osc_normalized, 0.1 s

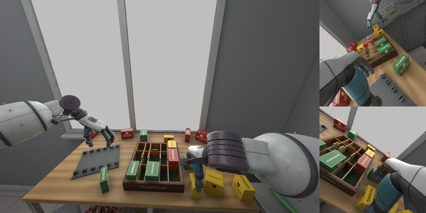R 559 -131 1026, 0 0 -100, 100 1 0, 90, tips 21 3 153, 30 113 155, 6 113 154. L 698 352 1052, 1 1 -100, -11 99 1, 74, tips 21 -11 153, 30 -105 155, 6 -105 155. Base. Head 2 20. Camera 224 2 1444, 94 4 -34, 4 -100 0

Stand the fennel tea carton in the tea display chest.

[-0.001, -0.013, -0.038, 0.000, 0.000, 0.000, -0.52, 0.000, 0.000, 0.000, 0.000, 0.000, 0.000, 0.000, 0.000, 0.000, 0.000, 0.000, 0.000, 0.000, 0.000, 0.000, -0.25, 0.000, 0.000, 0.000, 0.000, 0.000, 0.000, 0.000, 0.000, 0.000, 0.000, 0.000, 0.000, 0.000, 0.000]
